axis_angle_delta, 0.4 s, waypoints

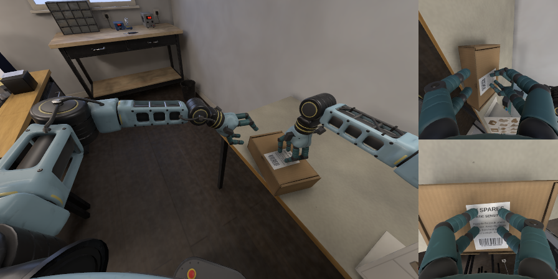R 564 -187 92, 0 0 -100, -89 -45 0, 32, tips 19 -24 131, 19 24 131, -19 24 131, -19 -24 131. L 568 -9 164, 38 -73 -57, 25 -51 82, 59, tips 18 38 131, 19 -38 131, -19 -38 131, -19 38 131. Base. Camera 130 21 557, 67 18 -72, 25 -97 0

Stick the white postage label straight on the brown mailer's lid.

right position: -0.3 -0.1 2.3; rotation: 0.42 0.56 -0.71 0.3; gripper: 4.9; thumb: 0.0 -1.1 0.0; index: 0.0 1.2 0.0; middle: 0.0 1.1 0.0; ring: 0.0 -1.1 0.0
left position: 0.1 0.0 -0.1; rotation: -0.38 0.91 0.19 0.1; gripper: 6.0; thumb: 0.0 0.0 0.0; index: 0.0 -0.1 0.0; middle: 0.0 0.0 0.0; ring: 0.0 0.1 -0.1
base: 0.0 0.0 0.0
